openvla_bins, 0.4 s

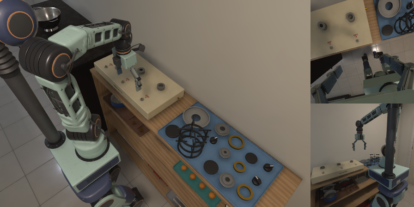R -126 -105 1008, 3 63 78, 66 58 -48, 138. Base. Camera 980, 1 -65 -76

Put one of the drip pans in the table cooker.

196 152 115 131 131 125 255 128 128 128
